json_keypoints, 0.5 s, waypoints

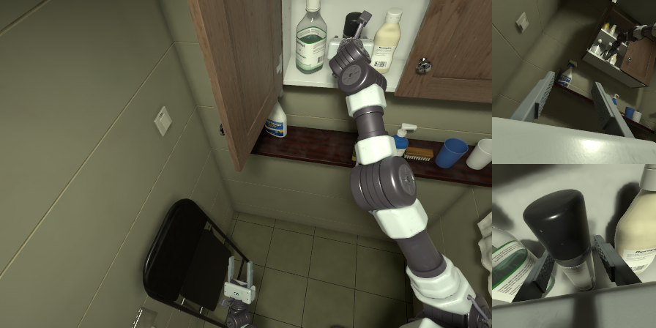R 624 -630 1549, 42 -85 -32, -90 -44 0, 70. L 603 -10 1020, 42 -64 64, -90 -36 24, 66. Camera 292 116 2020, 47 -37 -80, -74 -66 -13
{"right": {"points": [574.2, -528.0, 1586.7, 664.5, -610.5, 1548.8, 584.2, -649.9, 1548.8]}, "left": {"points": [552.2, 67.7, 943.8, 564.1, -25.0, 1030.6, 642.1, 5.9, 1010.0]}}

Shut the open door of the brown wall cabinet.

{"right": {"points": [553.9, -488.7, 1590.4, 644.3, -571.1, 1552.5, 563.9, -610.6, 1552.6]}, "left": {"points": [551.8, 68.6, 944.0, 563.7, -24.0, 1030.9, 641.7, 6.9, 1010.2]}}
